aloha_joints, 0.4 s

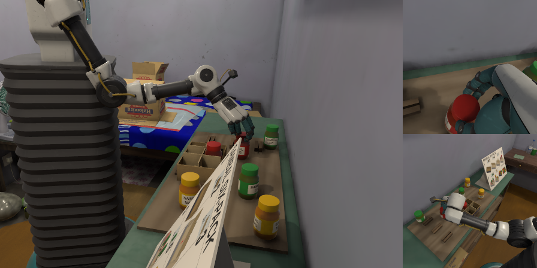R joints 21 0 80 -28 -68 73, 577 -303 93, 32 13 -94, 45 -89 3, 37, tips 15 21 124, 24 72 125, 6 72 125, -10 40 62, -21 39 56. Torso joints 421. Base. Camera 263 -1209 450, 18 92 -36, 98 -17 4
[0.368, 0.008, 1.393, -0.482, -1.180, 1.271, 0.38, 0.015, 0.021, 0.124, 0.024, 0.072, 0.125, 0.006, 0.072, 0.125, -0.010, 0.040, 0.062, -0.021, 0.039, 0.056, 0.421, 0.000, 0.000, 0.000]

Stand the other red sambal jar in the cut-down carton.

[0.321, 0.071, 1.719, -0.289, -1.375, 1.018, 0.23, 0.017, 0.043, 0.118, 0.023, 0.060, 0.123, 0.005, 0.060, 0.121, -0.010, 0.041, 0.058, -0.021, 0.040, 0.053, 0.421, 0.000, 0.000, 0.000]
